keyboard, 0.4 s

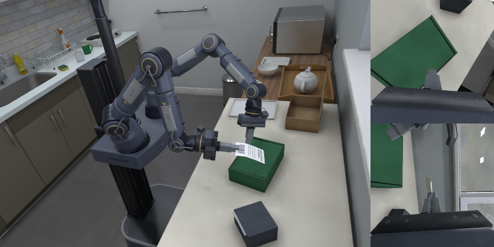R 98 668 797, 97 16 -17, 15 -99 -4, 0. L 173 763 948, -21 92 -32, -95 -28 -17, 0. Base. Camera 899, -8 55 83, 99 14 0

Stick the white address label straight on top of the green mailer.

R> s1 x1 L> s1 B 4 -66 0.1
